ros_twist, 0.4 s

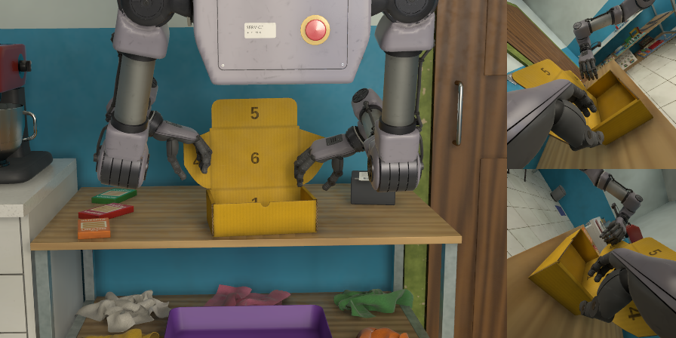R 512 -120 924, 38 25 -89, -7 97 25, 49, tips 14 20 124, 24 85 125, 5 82 125, -14 82 122, -38 96 106. L 498 177 962, 13 -25 -96, -15 95 -27, 36, tips 15 -21 125, 23 -72 125, 5 -72 125, -13 -72 122, -34 -73 109. Base. Camera -1346 89 1309, 98 -3 -18, -3 -100 -1

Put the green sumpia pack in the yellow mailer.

right_twist: {linear: {x: -0.132, y: -0.143, z: 0.092}, angular: {x: 0.44, y: 0.31, z: -0.40}}
right_gripper: {position: 0.084}
right_thumb: {thumb_x: 0.000, thumb_y: -0.035, thumb_z: 0.001}
right_index: {index_x: 0.004, index_y: 0.029, index_z: 0.002}
right_middle: {middle_x: 0.000, middle_y: 0.035, middle_z: 0.001}
right_ring: {ring_x: -0.003, ring_y: 0.034, ring_z: 0.000}
right_little: {little_x: -0.001, little_y: 0.004, little_z: -0.002}
left_twist: {linear: {x: -0.001, y: 0.006, z: 0.000}, angular: {x: 0.01, y: 0.00, z: 0.01}}
left_gripper: {position: 0.037}
left_thumb: {thumb_x: 0.000, thumb_y: 0.000, thumb_z: 0.000}
left_index: {index_x: 0.000, index_y: 0.000, index_z: 0.000}
left_middle: {middle_x: 0.000, middle_y: 0.000, middle_z: 0.000}
left_ring: {ring_x: 0.000, ring_y: 0.000, ring_z: 0.000}
left_little: {little_x: 0.000, little_y: 0.000, little_z: 0.000}
cmd_vel: {linear: {x: 0.000, y: 0.000}, angular: {z: 0.000}}
